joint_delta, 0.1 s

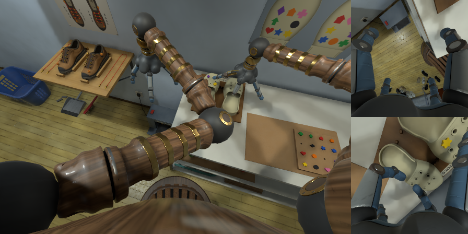R joints 54 80 -104 94 78 -76 71, 704 -339 134, 1 0 -100, 87 -48 1, 33, tips 0 -26 163, 144 0 159, 0 26 163, -144 0 159. L joints -63 67 80 110 -70 -107 48, 634 126 258, 0 0 -100, 0 -100 0, 195, tips 0 110 179, 110 0 179, 0 -110 179, -110 0 179. Torso joints 429. Base. Camera 103 -2 856, 48 2 -88, 4 -100 0

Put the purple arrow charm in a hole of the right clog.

R560511482537505508403500t500500500i502500498m500499500r498500498 L500500499501499500499500 T499 B500500500
